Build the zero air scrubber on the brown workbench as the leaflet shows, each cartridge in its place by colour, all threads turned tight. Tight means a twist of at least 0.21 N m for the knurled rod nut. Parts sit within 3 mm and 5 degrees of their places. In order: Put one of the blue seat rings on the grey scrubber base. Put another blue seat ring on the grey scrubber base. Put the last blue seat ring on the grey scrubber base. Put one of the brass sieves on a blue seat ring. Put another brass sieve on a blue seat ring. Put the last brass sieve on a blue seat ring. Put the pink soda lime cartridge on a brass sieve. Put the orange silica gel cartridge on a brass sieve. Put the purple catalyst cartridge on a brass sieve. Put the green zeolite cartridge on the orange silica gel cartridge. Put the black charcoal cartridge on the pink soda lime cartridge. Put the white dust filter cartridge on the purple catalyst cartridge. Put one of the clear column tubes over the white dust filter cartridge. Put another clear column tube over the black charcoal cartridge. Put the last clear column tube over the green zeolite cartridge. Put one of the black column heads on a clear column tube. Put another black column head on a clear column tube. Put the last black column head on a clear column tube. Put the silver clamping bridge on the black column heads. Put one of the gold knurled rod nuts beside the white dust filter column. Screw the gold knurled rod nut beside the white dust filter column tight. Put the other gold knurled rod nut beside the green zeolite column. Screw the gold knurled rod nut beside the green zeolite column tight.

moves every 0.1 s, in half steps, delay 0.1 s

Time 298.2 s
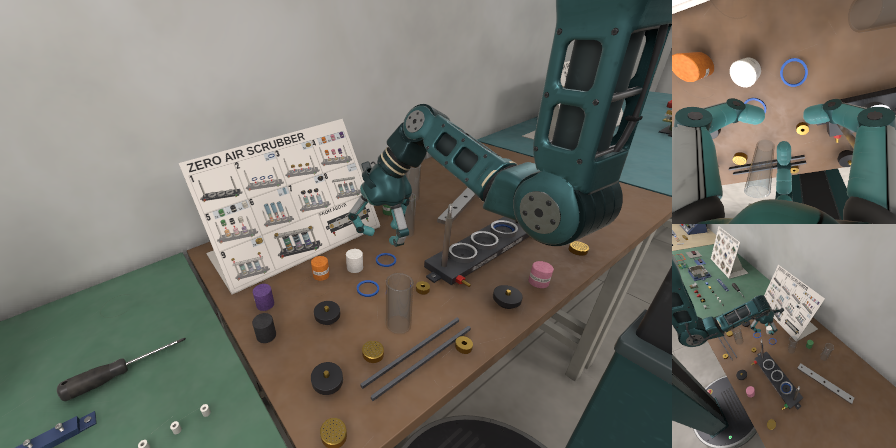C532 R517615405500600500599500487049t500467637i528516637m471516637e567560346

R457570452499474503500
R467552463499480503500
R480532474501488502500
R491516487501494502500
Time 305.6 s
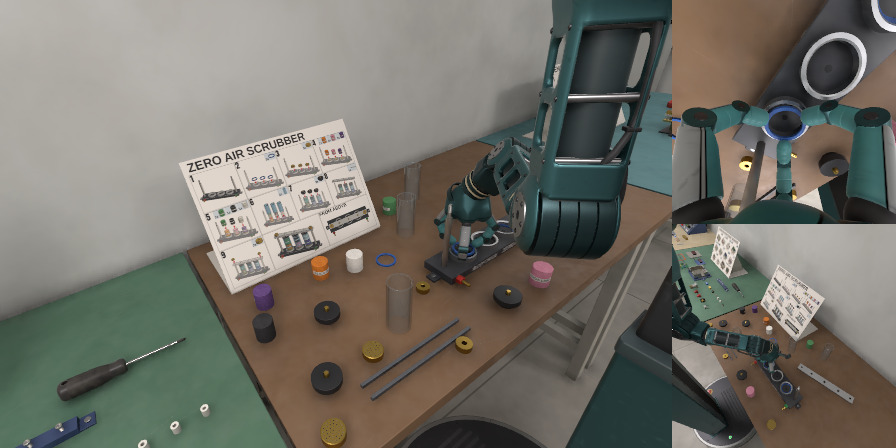C532 R563628414500600500565500424041t500472636i526515637m474515636e560559337

Ri495499498m505498498
Ri495499498m505499498
Rt500503499i496499499m504499499
Rt500501500i499500500m501500500
Rt500499500i501500500m499500500
Rt500498500i501501500m499501500
Rt500497500i502501500m498501500
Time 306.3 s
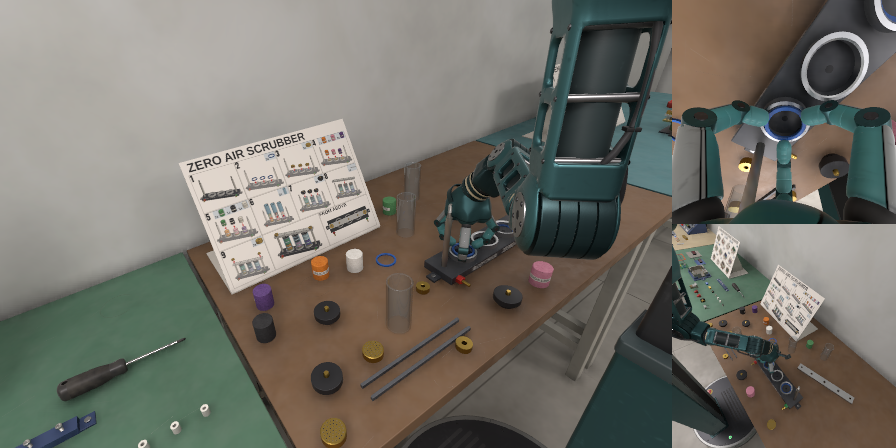C532 R563628413500600500565500424042t500472637i526515637m474515636e560559337

Rt500496500i502501500
Ri502501500m498501500
hold
hold
hold
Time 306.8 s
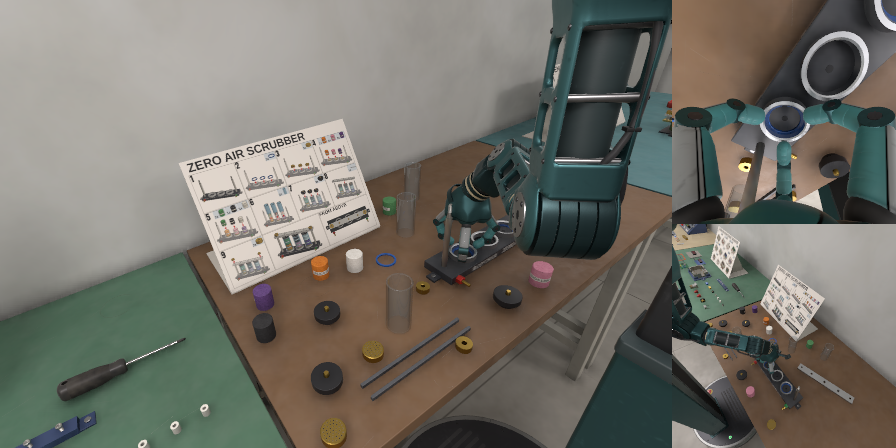C532 R563628413500600500565500424049t500468637i528516637m472516637e560559337

R498488501t500500501
R498474501
R500462500
R502448499
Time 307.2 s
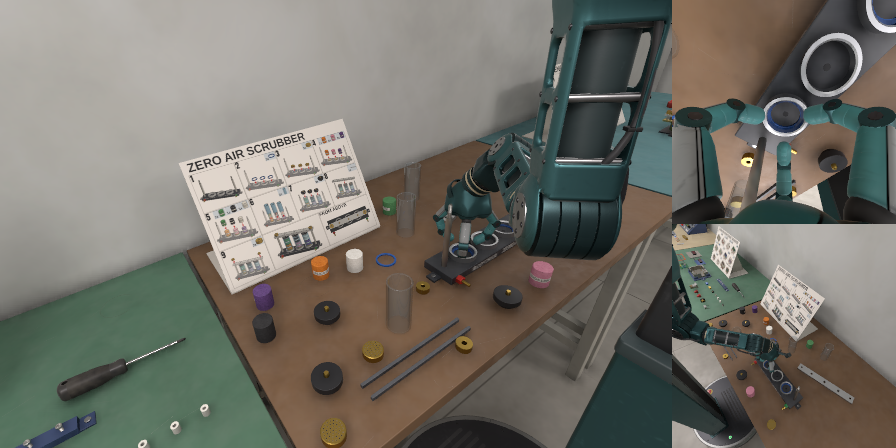C532 R563624414500600500566500424049t500468637i529516637m472516637e560559336

R500420500
R498396501
R494384501498498501500
R486386503498494501500
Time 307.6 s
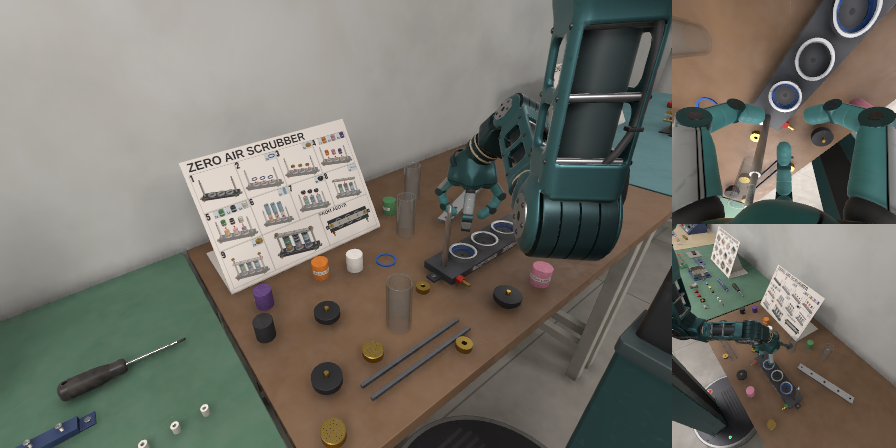C532 R562605413500600501566500425049t500468637i529516637m472516637e560559336

R471410504498488501500
R458438506498482501500
R458468506500482500500
R462490504500484500500
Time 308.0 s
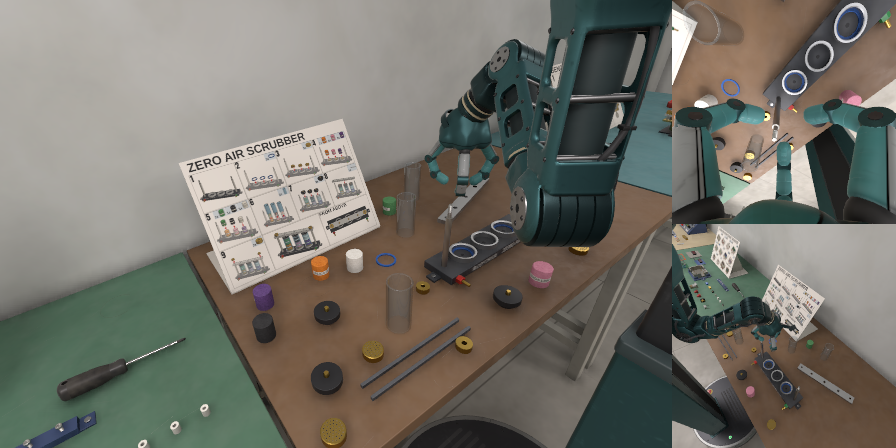C532 R556588414500600500573500432049t500468637i529516637m472516637e562560343

R457506504498482501500
R449518506498480501500
R435542509500476500500
R424562510501472502500
